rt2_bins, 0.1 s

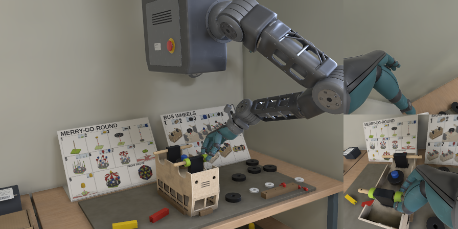R 26 -52 195, -64 -13 -76, 0 98 -17, 12, tips 15 29 124, 15 66 125, 7 45 63, -10 44 55. L 495 190 552, 0 0 -100, -100 0 0, 96, tips 15 12 123, 21 -106 124, 4 -106 125, -13 -107 122. Base. Camera -603 -1075 589, 43 88 -19, 89 -45 -6

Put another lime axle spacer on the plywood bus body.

0 127 128 128 128 128 128 255 128 128 128 128 128 128 128 128 128 128 128 128 128 128 128 128 128 128 0 128 128 128 128 128 128 128 128 128 128 128 128 128 128 128
